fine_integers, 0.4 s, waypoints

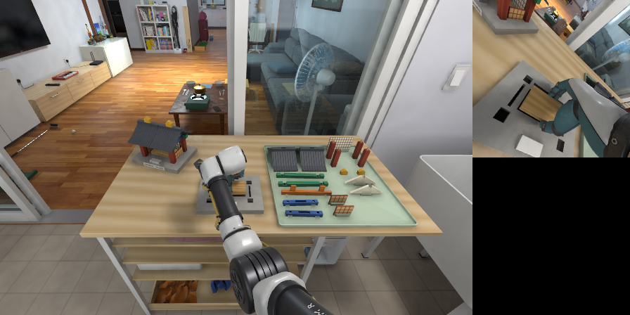R 671 -171 49, -3 -2 -100, 96 -26 -3, 50, tips 15 13 124, 23 78 125, 6 78 125, -10 43 56, -22 42 51. Base. Camera 94 -26 630, 77 -22 -60, -27 -96 1
67092,-17149,4921,-24943,-19054,662,5044,1515,1299,12442,2349,7845,12513,637,7842,12493,-994,4300,5573,-2199,4221,5063,0,0,0

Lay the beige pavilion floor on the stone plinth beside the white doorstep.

67105,-17048,4212,-24917,-19037,687,3548,1590,2751,12256,2278,7068,12419,624,7064,12320,-1006,4325,5568,-2163,4222,5053,13,-10,0
